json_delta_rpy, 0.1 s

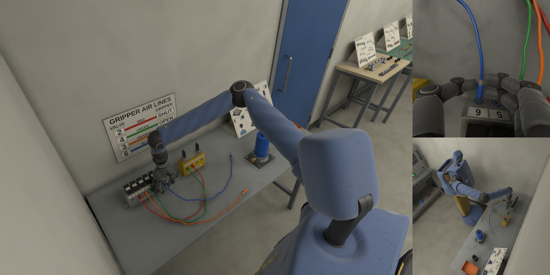R 815 -94 51, 0 0 -100, 6 100 0, 9, tips 0 -19 159, 15 12 161, -15 14 160. Base. Camera 80 354 1098, 53 -56 -64, -73 -68 -1

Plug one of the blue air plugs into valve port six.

{"arm": {"grip": 0.00, "thumb": {"thumb_x": 0.0, "thumb_y": 4.7, "thumb_z": -2.7}, "index": {"index_x": 0.0, "index_y": -4.1, "index_z": -2.3}, "middle": {"middle_x": 0.0, "middle_y": -4.0, "middle_z": -1.8}}}
